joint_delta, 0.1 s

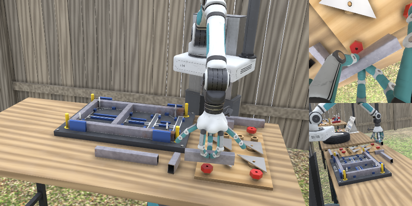R joints -31 50 84 0 46 4, 586 322 83, 0 0 -100, 89 45 0, 21, tips 0 -18 146, 112 -36 130, 9 17 145, -9 17 145, -111 -36 130. Torso joints 796. Base. Camera 1429 698 597, -76 -55 -35, -59 81 2

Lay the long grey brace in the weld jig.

R539449584500468466485t500532476i500500500m492475484r508473483l499500499
